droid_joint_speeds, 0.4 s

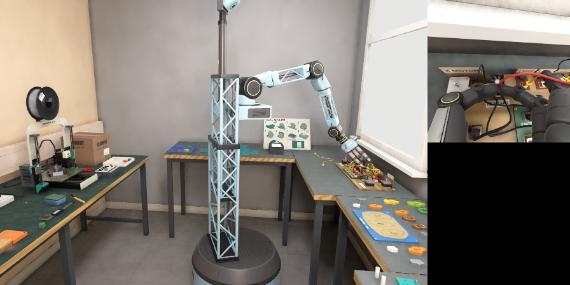R joints -12 72 -7 88 57 -26 63, 902 -19 70, 59 -35 -73, -41 -90 10, 3, tips 0 -15 159, 30 95 176, 0 12 161, -30 94 177. Torso joints 739. Base. Camera -506 -1774 635, 19 96 -21, 98 -19 0

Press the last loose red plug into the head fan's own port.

[0.01, 0.00, 0.01, 0.01, -0.03, -0.01, 0.02, 1.00, 0.000, 0.000, 0.000, 0.000, 0.000, 0.000, 0.000, 0.000, 0.000, 0.000, 0.000, 0.000, 0.000, 0.000, 0.000, 0.000]
